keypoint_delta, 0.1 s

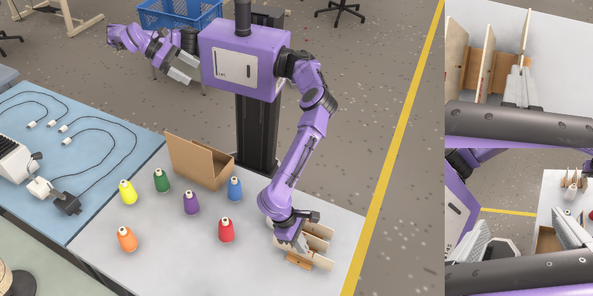R -138 615 952, 83 52 -20, -22 -3 -97, 94. L 190 938 474, 43 87 -25, -51 0 -86, 2. Base. Camera 1007, -4 72 69, 100 5 0

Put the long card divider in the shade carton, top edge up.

R500500504499501498497501499 L500496501502500504497500496 B500500500
